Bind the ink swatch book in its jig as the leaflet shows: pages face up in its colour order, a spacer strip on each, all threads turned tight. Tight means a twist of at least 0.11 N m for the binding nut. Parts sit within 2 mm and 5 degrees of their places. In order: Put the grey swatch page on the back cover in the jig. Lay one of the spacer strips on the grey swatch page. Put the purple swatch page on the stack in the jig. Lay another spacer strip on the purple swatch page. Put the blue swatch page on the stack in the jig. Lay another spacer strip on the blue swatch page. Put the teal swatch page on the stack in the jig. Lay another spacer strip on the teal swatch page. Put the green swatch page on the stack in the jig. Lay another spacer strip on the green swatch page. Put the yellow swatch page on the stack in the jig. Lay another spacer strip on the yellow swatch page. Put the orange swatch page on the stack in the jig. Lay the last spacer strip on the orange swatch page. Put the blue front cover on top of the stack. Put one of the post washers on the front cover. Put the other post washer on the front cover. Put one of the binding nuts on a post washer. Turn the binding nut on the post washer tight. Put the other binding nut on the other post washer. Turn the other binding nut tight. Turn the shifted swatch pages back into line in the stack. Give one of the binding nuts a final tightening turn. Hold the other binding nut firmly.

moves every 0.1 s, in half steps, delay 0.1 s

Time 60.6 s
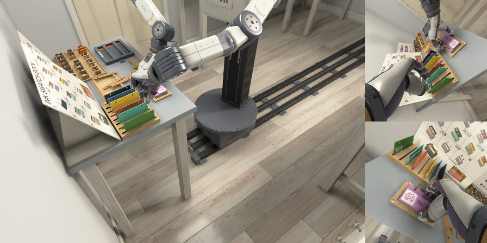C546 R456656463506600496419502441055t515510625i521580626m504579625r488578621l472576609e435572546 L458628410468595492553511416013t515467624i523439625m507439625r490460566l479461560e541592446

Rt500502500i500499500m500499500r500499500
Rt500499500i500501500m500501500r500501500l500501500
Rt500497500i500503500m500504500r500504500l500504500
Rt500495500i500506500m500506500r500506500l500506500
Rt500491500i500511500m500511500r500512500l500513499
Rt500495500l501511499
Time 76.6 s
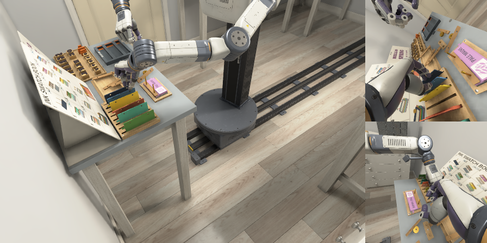C546 R444616486540590483495483402013t517527606i518567608m506544574r490540566l479539559e417579600 L435641445469595491555510417012t515467624i523440626m506440626r491460566l479461559e536608454

hold
R501500497500500500500
hold
Rt501497504i499504505m500500504r500500501
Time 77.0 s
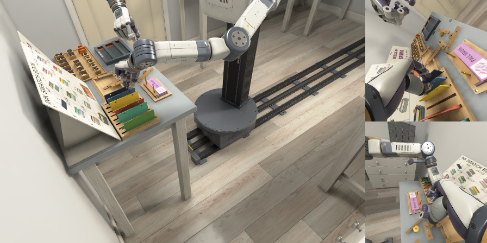C546 R444616487542589483498483402013t517527606i518567608m506544574r490540566l479539559e417580600 L435641445469595491555510417012t515467624i523440626m506440626r491460566l479461559e536608454

Rt501487514i499516515m499501521r500498512l501498506
Rt500474518i501529516m498528544r498512541l501500526
Rt498468512i503531509m498554544r496544553l497524546
Rt499475503i504520501m499552526r496561540l491559538
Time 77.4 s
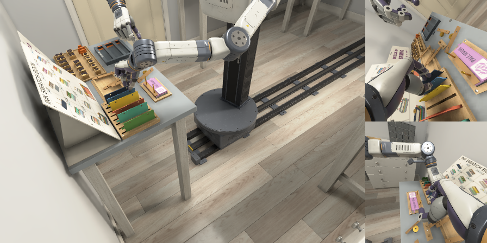C546 R444616487542589483498483402052t518508623i517592625m505557611r489543596l480537578e417580600 L435641445469595491555510417012t515467624i523440626m506440626r491460566l479461559e536608454

Rt498487499i503508499m500536507r499549514l492561515
Rt499495499m500516500r501525500l497536497
Ri501501500r501512498l500514494
Rt499499500m500503499l500506497
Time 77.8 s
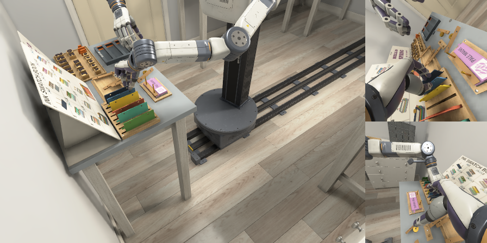C546 R444616487542589483498483402096t516488623i521605624m504605626r487602623l472600605e417580600 L435641445469595491555510417012t515467624i523440626m506440626r491460566l479461559e536608454

Rt499505501i500495501m500495499r500496499l500496502 L500502500
Rt500511501i500488501m500489500r500489500l500491504 L500514500
Rt500513501i500489500m500488500r500489500 L500526500501500497500
Ri500493499m500494500r500496500l501498501 L500530500
